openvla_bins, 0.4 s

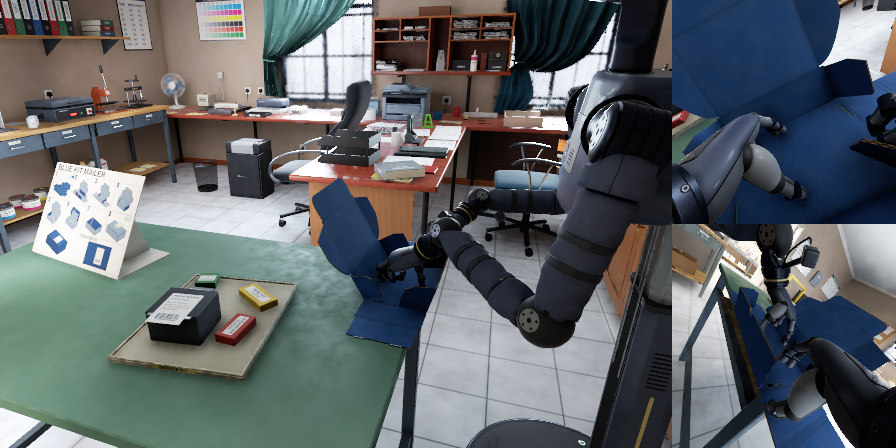R 292 93 1291, -34 93 13, -77 -20 -60, 60, tips 15 9 124, 24 85 125, 6 84 125, -10 40 66, -22 39 60. L 180 152 1197, 8 80 59, 93 15 -33, 90, tips 16 5 125, 23 -99 125, 8 -100 124, -10 -41 65, -21 -39 58. Base. Camera 1425, -1 -93 -37

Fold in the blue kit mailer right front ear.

129 129 128 128 127 128 162 128 128 128 128 128 128 128 128 128 128 128 128 128 128 128 128 128 128 128 128 128 234 128 128 128 128 128 128 128 128 128 128 128 128 128 128 128 128 128 128
